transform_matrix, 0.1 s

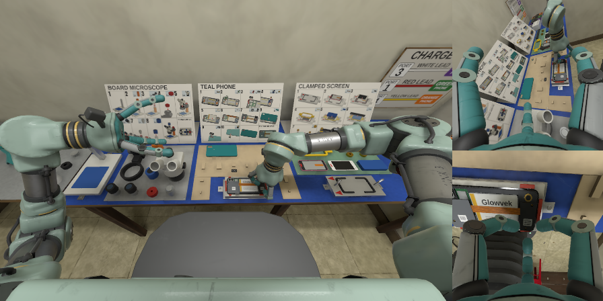R 387 -148 52, 1 1 -100, -45 -89 -1, 30, tips 0 -23 133, 21 12 133, -20 12 133. L 404 169 331, 36 -90 -26, -92 -38 3, 142, tips 0 82 147, 71 -41 147, -71 -41 147. Base. Head 0 49. Camera 103 1 599, 66 0 -75, 0 -100 0
right matrix: 0.893 -0.449 0.007 0.387 -0.449 -0.893 0.011 -0.148 0.001 -0.013 -1.000 0.052; gripper: 0.030; thumb: 0.000 -0.023 0.133; index: 0.021 0.012 0.133; middle: -0.020 0.012 0.133
left matrix: 0.121 -0.925 0.360 0.404 -0.227 -0.379 -0.897 0.169 0.966 0.027 -0.256 0.331; gripper: 0.142; thumb: 0.000 0.082 0.147; index: 0.071 -0.041 0.147; middle: -0.071 -0.041 0.147
base: 0.000 0.000 0.000
head: -0.002 0.850

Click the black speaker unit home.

right matrix: 0.897 -0.441 -0.003 0.398 -0.441 -0.897 0.003 -0.148 -0.004 -0.001 -1.000 0.040; gripper: 0.022; thumb: 0.000 -0.019 0.133; index: 0.017 0.009 0.133; middle: -0.015 0.009 0.133
left matrix: 0.120 -0.925 0.360 0.404 -0.227 -0.379 -0.897 0.168 0.966 0.026 -0.256 0.331
head: -0.004 0.848
